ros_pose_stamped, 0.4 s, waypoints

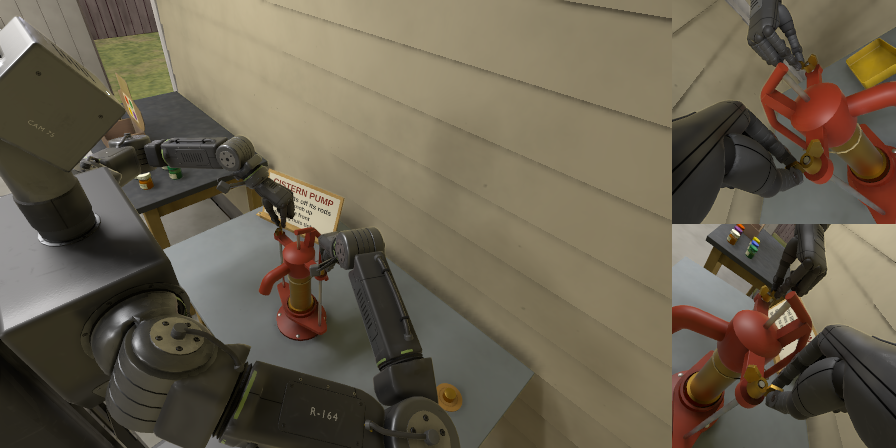R 437 -60 301, 4 13 -99, 33 93 14, 0, tips 13 31 105, 14 46 106, 5 37 62, -8 34 56, -17 32 50. L 436 119 301, 6 -13 -99, -43 89 -14, 0, tips 13 -29 105, 14 -44 106, 5 -37 63, -8 -34 55, -17 -33 50. Base. Camera 83 -470 893, 51 56 -66, 76 -65 4
right_pose: {position: {x: 0.4368, y: -0.0598, z: 0.3014}, orientation: {x: 0.170, y: 0.983, z: 0.069, w: 0.011}}
right_gripper: {position: 0.0000}
right_thumb: {thumb_x: 0.0125, thumb_y: 0.0308, thumb_z: 0.1049}
right_index: {index_x: 0.0139, index_y: 0.0457, index_z: 0.1061}
right_middle: {middle_x: 0.0048, middle_y: 0.0365, middle_z: 0.0624}
right_ring: {ring_x: -0.0083, ring_y: 0.0337, ring_z: 0.0558}
right_little: {little_x: -0.0175, little_y: 0.0325, little_z: 0.0502}
left_pose: {position: {x: 0.4358, y: 0.1186, z: 0.3011}, orientation: {x: -0.223, y: 0.972, z: -0.068, w: 0.016}}
left_gripper: {position: 0.0000}
left_thumb: {thumb_x: 0.0127, thumb_y: -0.0295, thumb_z: 0.1049}
left_index: {index_x: 0.0138, index_y: -0.0438, index_z: 0.1057}
left_middle: {middle_x: 0.0055, middle_y: -0.0370, middle_z: 0.0626}
left_ring: {ring_x: -0.0084, ring_y: -0.0338, ring_z: 0.0550}
left_little: {little_x: -0.0175, little_y: -0.0329, little_z: 0.0496}
base: {forward: 0.0000, left: 0.0000, turn_left: 0.000}

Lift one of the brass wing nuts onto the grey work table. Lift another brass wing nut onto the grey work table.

right_pose: {position: {x: 0.4367, y: -0.0598, z: 0.3013}, orientation: {x: 0.170, y: 0.983, z: 0.069, w: 0.011}}
right_gripper: {position: 0.0005}
right_thumb: {thumb_x: 0.0134, thumb_y: 0.0415, thumb_z: 0.1008}
right_index: {index_x: 0.0153, index_y: 0.0333, index_z: 0.1011}
right_middle: {middle_x: 0.0049, middle_y: 0.0365, middle_z: 0.0599}
right_ring: {ring_x: -0.0083, ring_y: 0.0337, ring_z: 0.0532}
right_little: {little_x: -0.0175, little_y: 0.0325, little_z: 0.0482}
left_pose: {position: {x: 0.4357, y: 0.1186, z: 0.3010}, orientation: {x: -0.223, y: 0.972, z: -0.068, w: 0.016}}
left_thumb: {thumb_x: 0.0137, thumb_y: -0.0415, thumb_z: 0.1006}
left_index: {index_x: 0.0159, index_y: -0.0310, index_z: 0.1007}
left_middle: {middle_x: 0.0055, middle_y: -0.0371, middle_z: 0.0579}
left_ring: {ring_x: -0.0084, ring_y: -0.0338, ring_z: 0.0520}
left_little: {little_x: -0.0175, little_y: -0.0329, little_z: 0.0476}
base: {forward: 0.0000, left: 0.0001, turn_left: 0.000}
